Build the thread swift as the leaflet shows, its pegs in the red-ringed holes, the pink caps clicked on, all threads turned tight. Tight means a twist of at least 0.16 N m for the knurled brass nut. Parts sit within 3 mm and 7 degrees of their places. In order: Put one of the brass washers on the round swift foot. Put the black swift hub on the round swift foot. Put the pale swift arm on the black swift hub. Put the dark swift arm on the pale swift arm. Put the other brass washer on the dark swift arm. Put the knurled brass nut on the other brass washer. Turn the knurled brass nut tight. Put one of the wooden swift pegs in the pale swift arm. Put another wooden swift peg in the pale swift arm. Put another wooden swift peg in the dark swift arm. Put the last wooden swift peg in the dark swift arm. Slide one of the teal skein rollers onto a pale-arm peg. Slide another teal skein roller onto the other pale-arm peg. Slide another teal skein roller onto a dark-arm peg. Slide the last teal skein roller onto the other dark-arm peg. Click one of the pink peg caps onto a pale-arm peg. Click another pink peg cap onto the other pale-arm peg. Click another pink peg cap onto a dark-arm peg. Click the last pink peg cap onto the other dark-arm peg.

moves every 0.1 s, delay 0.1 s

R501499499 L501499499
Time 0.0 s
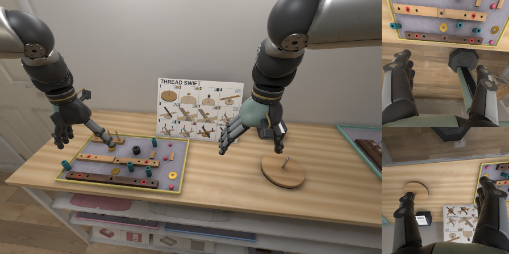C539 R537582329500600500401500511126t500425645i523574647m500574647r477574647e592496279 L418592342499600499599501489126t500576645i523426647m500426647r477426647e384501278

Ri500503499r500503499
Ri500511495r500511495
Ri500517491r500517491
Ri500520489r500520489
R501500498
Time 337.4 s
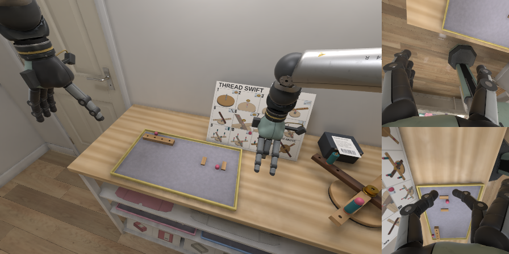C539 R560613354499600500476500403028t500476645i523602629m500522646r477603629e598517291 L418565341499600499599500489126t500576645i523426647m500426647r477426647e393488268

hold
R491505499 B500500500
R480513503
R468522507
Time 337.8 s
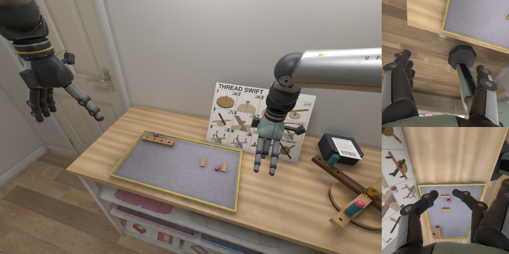C539 R559613355499600501476501403028t500476645i523602629m500522646r477603629e597518294 L418565342499600500599500489126t500576645i523426647m500426647r477426647e393488270

R460527508
R456528507
R456527505
R460524504
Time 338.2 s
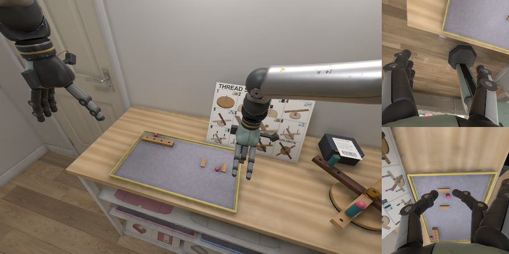C539 R542625357499600500476500403028t500476645i523602629m500522646r477603629e586525301 L418565342499600499599500489126t500576645i523426647m500426647r477426647e394488269

R467521503
R476518503
R484516502
R492513501e486508505
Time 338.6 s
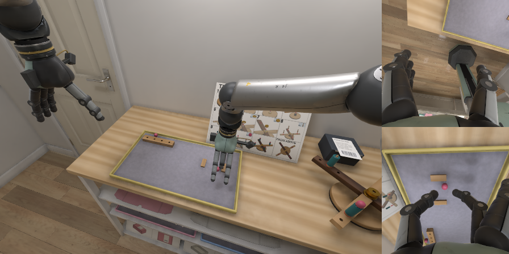C539 R527635360500600500476500403028t500476645i523602629m500522646r477603629e574532308 L418565342500600499599500489126t500576645i523426647m500426647r477426647e394488270

R498510499
R501505499
hold
hold
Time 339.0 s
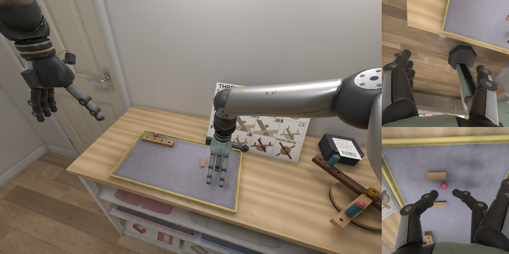C539 R525640360499600500476500403028t500476645i523602629m500522646r477603629e571535309 L418565342500600499599500489126t500576645i523426647m500426647r477426647e394488270

hold
R500508499
R500516500
R501516500
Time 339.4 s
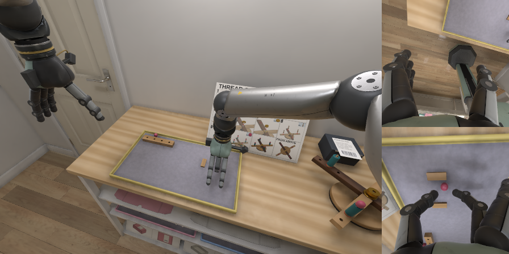C539 R525642360499600500476500403028t500476645i523602629m500522646r477603629e571536309 L418565342500600499599500489126t500576645i523426647m500426647r477426647e394488270

R501511499
R501505499
hold
hold
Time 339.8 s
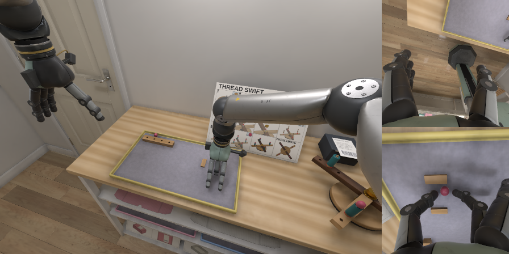C539 R525647361499600500476500403028t500476645i523602629m500522646r477603629e570539310 L418565342500600499599500489126t500576645i523426647m500426647r477426647e394488270

hold
R502500498t500502500m500499500
R502501498t500505500m500496500
R501501499
R501500499t500505500m500496500
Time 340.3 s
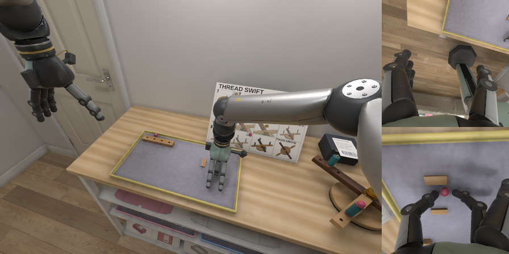C539 R525647361499600500476500403024t500478645i523602629m500520646r477603629e571539310 L418565342500600499599500489126t500576645i523426647m500426647r477426647e394488270

Rt500505500m500496500
Rt500505500m500496500
Rt500505500m500496500
Rt500501500m500499500
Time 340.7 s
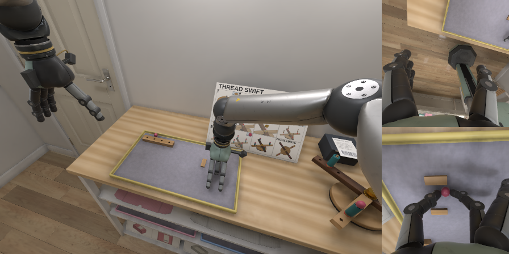C539 R525647361499600500476500403016t500483645i523602629m500517647r477603629e571540310 L418565342500600499599500489126t500576645i523426647m500426647r477426647e394488270

Rt500504498i500498501m500493497r500499501
R501498499t500507497i500494505m500487495r500496504
R502491499t500510495i500494505m500484493r500492507
R504483498i500494505
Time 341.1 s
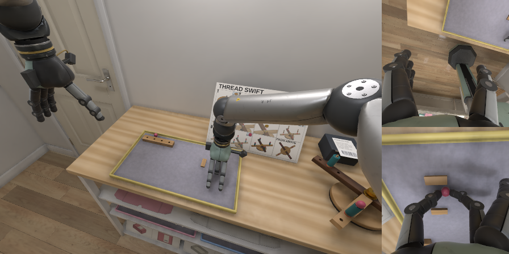C539 R525647361499600500476500403013t500484645i523599632m500515646r477601631e571539310 L418565342500600499599500489126t500576645i523426647m500426647r477426647e394488270

R512482497500502500500t500510496i500494505m500485494r500493505
R523485497500504500500i500493505r500493505
R538484497500507500500i500493504
R550481496499509500500i500493504r500493504
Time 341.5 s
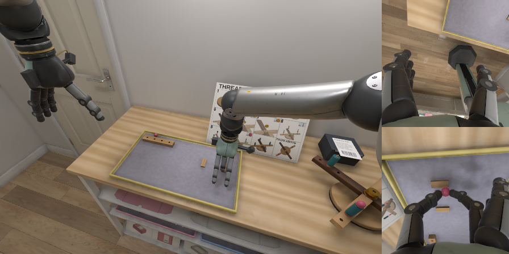C539 R533639360499600501472500404012t500485644i523592638m500515646r477592638e576535308 L418565342500600499599500489126t500576645i523426647m500426647r477426647e394488270

R556479495499510500500i500493504r500494504
R559478494500510500500i500493504r500494503e536485481
R560478494500510500500i500493504r500495503
R559478494500510500500i500493503
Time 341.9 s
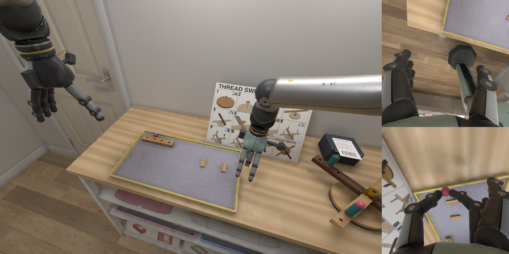C539 R557631358499600500458500409012t500485644i523584642m500515646r477585642e593529301 L418565342500600499599500489126t500576645i523426647m500426647r477426647e394488270

R559478494500511500500r500496502
R559479495499511500500
R559478495499510500500
R558478495500510499500e516492482
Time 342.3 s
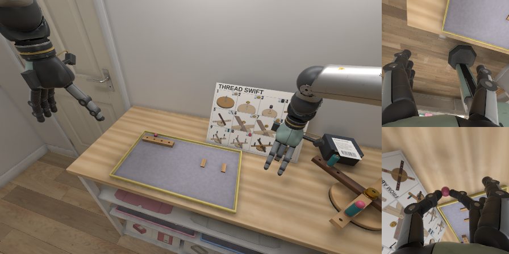C539 R583621357499600500444499417012t500485644i523578645m500515646r477581644e607526291 L418565342500600499599500489126t500576645i523426647m500426647r477426647e394488270

R558478495500511499500r500498500e512492484
R558478495500511500500e510494487
R558478495500510500500
R555480495500510499500
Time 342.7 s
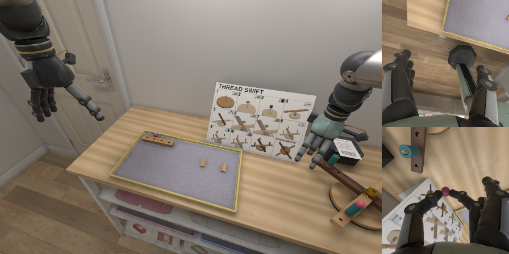C539 R609612355499600500431499427012t500485644i523578645m500515646r477578645e614522282 L418565342499600499599500489126t500576645i523426647m500426647r477426647e394488270

R547482495500509499500
R538485496500507499500
R526489497500505499500
R516493498
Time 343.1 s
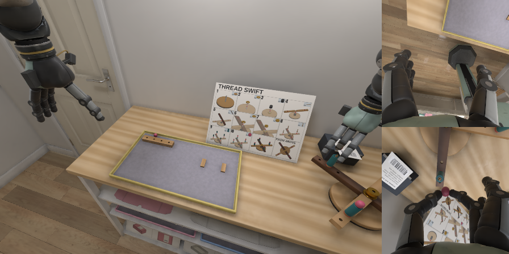C539 R629605354499600500423500436012t500485644i523578645m500515646r477578644e616521280 L418565342499600499599501489126t500576645i523426647m500426647r477426647e393488270

R507496499500501500500
hold
hold
R499499498500500499500
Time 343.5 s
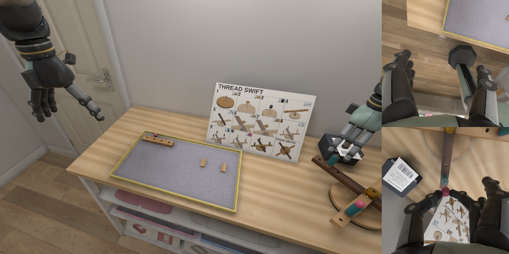C539 R632603354499600500422499438012t500485644i523578645m500515646r477578644e615521281 L418565342499600499599501489126t500576645i523426647m500426647r477426647e393488270

hold
R499504499
R500512499499500500500
R501517500498500501500
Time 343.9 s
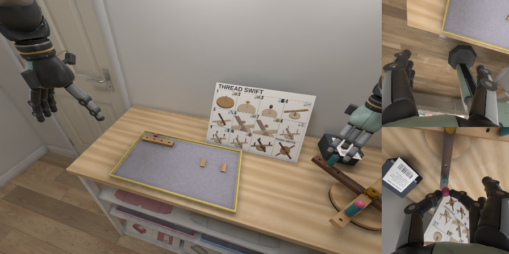C539 R632605354500600500422500438012t500485644i523578645m500515646r477578644e615522281 L418565342499600499599501489126t500576645i523426647m500426647r477426647e394488270

R501517500
R500514499
R499510498
R499505498500500500500
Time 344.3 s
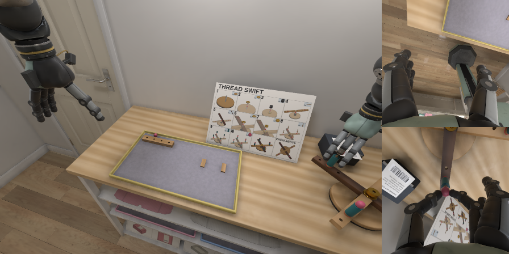C539 R632612354499600498422498438012t500485644i523578645m500515646r477578644e615526283 L418565342499600499599501489126t500576645i523426647m500426647r477426647e393488270

hold
hold
hold
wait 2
R499499499
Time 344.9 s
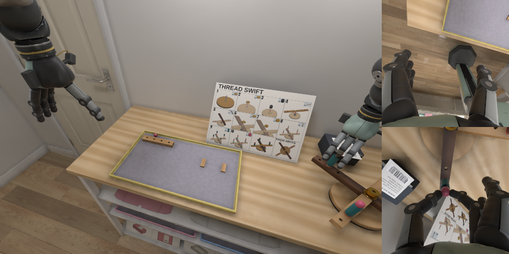C539 R632613354499600498422498438012t500485644i523578645m500515646r477578644e615527283 L418565342499600499599501489126t500576645i523426647m500426647r477426647e393488270

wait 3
R499500499
R499502499
R499504499
R499505499
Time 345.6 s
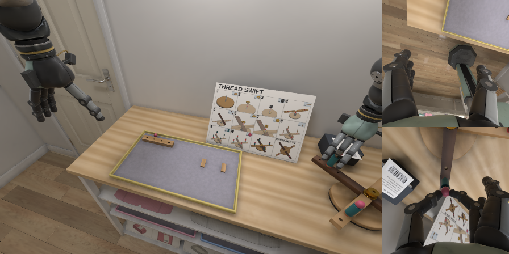C539 R632614354499600498422498438012t500485644i523578645m500515646r477578644e615527284 L418565342499600499599501489126t500576645i523426647m500426647r477426647e394488270

R499503499
hold
hold
R500503498t500511496m500482492
R500506499t500517493i500501500m500474487
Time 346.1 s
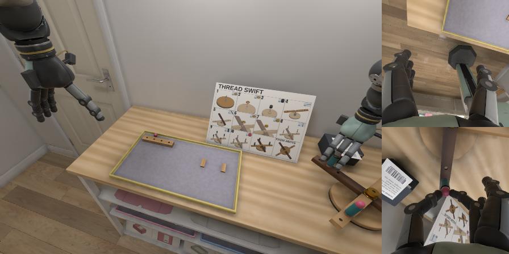C539 R632616354499600498422498438012t500485644i523578645m500515646r477578644e616528284 L418565342499600499599501489126t500576645i523426647m500426647r477426647e393488270

R499508499m500473487
R499508500r500500501
R499508499i500499501
R499509499r500499501
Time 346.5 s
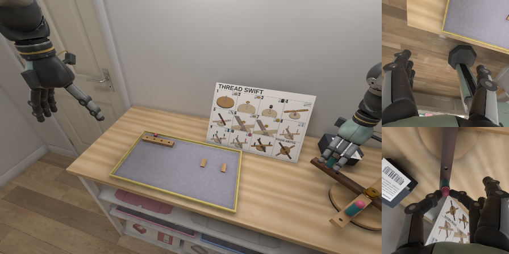C539 R632618355499600498422498438011t500485644i523579645m500514646r477579644e616529284 L418565342499600499599500489126t500576645i523426647m500426647r477426647e394488270

hold
hold
R502502496499500500500
R502497496
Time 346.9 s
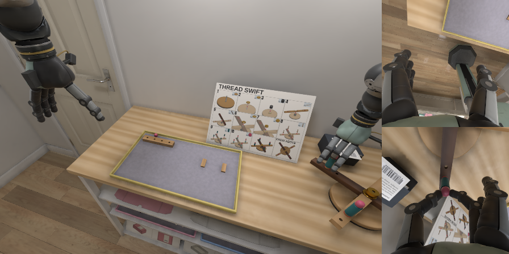C539 R631619356499600499422498438011t500485644i523578645m500514646r477578645e616530285 L418565342500600499599500489126t500576645i523426647m500426647r477426647e394488271

R502493496
R501489497
R500488497t500515494m500477489
R499490498t500509496i500499500m500485494r500499500
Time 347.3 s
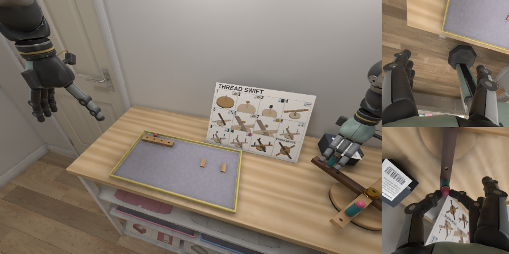C539 R632616354499600498422498438011t500485644i523578645m500514646r477577645e615528284 L418565342499600499599501489126t500576645i523426647m500426647r477426647e393488270

R499494499t500507498m500489496
R499497499
Rr500501500
Rt500508497
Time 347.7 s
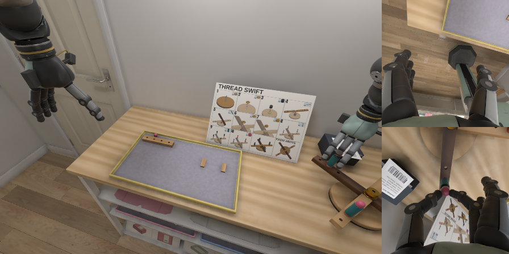C539 R632614354499600498422498438012t500484645i523577646m500514646r477576646e615527284 L418565342499600499599501489126t500576645i523426647m500426647r477426647e394488270

hold
R499499499500500501500
R499500499500500502500
R499503499
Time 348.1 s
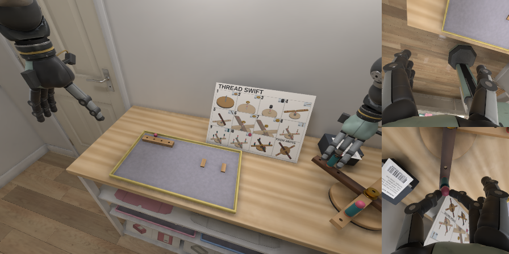C539 R632614354498600498422497438012t500484645i523577646m500514646r477578646e615527284 L418565342499600499599501489126t500576645i523426647m500426647r477426647e394488270

R499505499
R499504499
hold
hold
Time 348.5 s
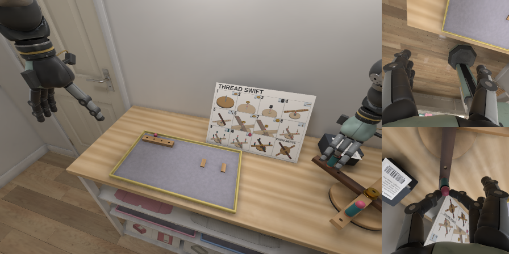C539 R631616354497600497422496438012t500484645i523577646m500514646r477578646e615528284 L418565342499600499599501489126t500576645i523426647m500426647r477426647e393488270

hold
R500502498
R500505499
R499506499
R499506499e497501503
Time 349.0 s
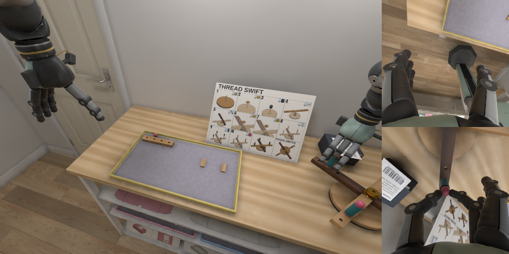C539 R632617355497600498422496438012t500484645i523577646m500514646r477578646e615529284 L418565342499600499599501489126t500576645i523426647m500426647r477426647e393488270

R499506499
R499507499t500510496i500501500m500485494
R500509499t500511495m500482492
R500510499t500513495m500479491
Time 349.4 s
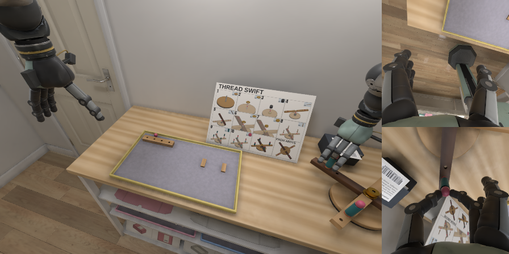C539 R632619355497600498422497438012t500485644i523577645m500515646r477578646e615529285 L418565342500600499599500489126t500576645i523426647m500426647r477426647e394488270

Rt500514494m500477489
Rt500516493m500475488
R502500496t500517492m500474487
R502492496t500516493m500477489
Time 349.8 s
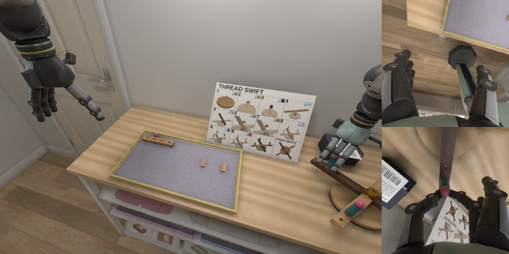C539 R631620355497600498422496438003t500488643i523578645m500509643r477578646e615530285 L418565342499600499599500489126t500576645i523426647m500426647r477426647e394488270

R502488495t500513494m500483491
R501487495t500511495m500486493
R500488496t500510496m500489495
R500490498t500496503i500525484m500507505r500525483
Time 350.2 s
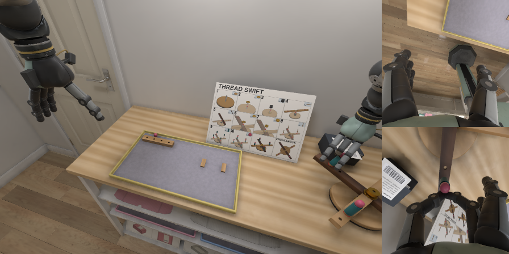C539 R632615354497600498422496438000t500492642i523578645m500503641r477578646e615528284 L418565342499600499599501489126t500576645i523426647m500426647r477426647e394488270

R499494499t500499503m500505505
Rm500503504
R499499499t500502501m500499502r500509493
Rt500504500m500496500
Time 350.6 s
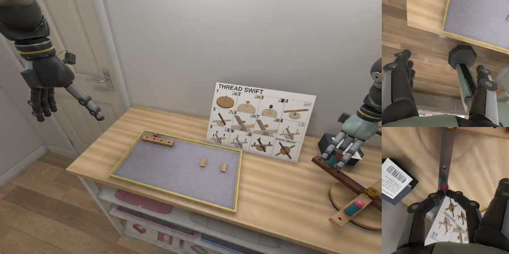C539 R632613354497600498422496438000t500490645i523601631m500508646r477601630e615526284 L418565342499600499599501489126t500576645i523426647m500426647r477426647e394488270

Rt500503499m500495498
Rt500511495i500497503m500484492r500496504
Rt500517491i500494505m500475485r500494505
Rt500518490m500473483r500494505
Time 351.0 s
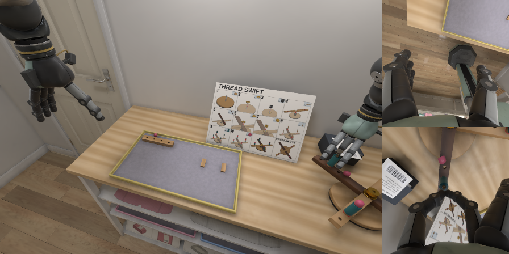C539 R632613354497600498422496438000t500492644i523601630m500505646r477602630e614526284 L418565342499600499599501489126t500576645i523426647m500426647r477426647e394488270

Rt500517491i500495504m500475485
R500498498t500508495i500499500m500485491r500500501
R500497498t500493499i500504497m500505498r500504497
Rt500483501i500507494m500517501r500505495
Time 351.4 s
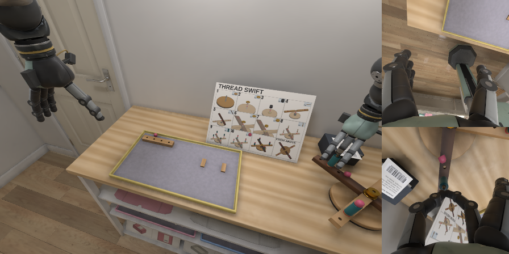C539 R632613354497600498422496438000t500493644i523596635m500505646r477598633e615526284 L418565342499600499599501489126t500576645i523426647m500426647r477426647e394488270

R499499499t500483501i500506495m500518502
Rr500503497
Ri500502498m500507501r500504496
R499498499500501500500t500497500i500503497r500504496
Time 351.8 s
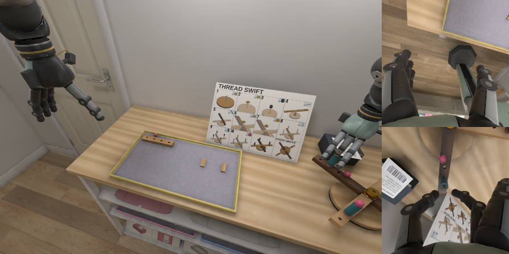C539 R632613354497600498422496438027t500477645i523600631m500521647r477599633e614526284 L418565342499600499599501489126t500576645i523426647m500426647r477426647e394488270

R497492498500504500500t500499500
R493488498500507499500t500501500m500500499
R488491499500514497500
R482496499499522495500m500499500
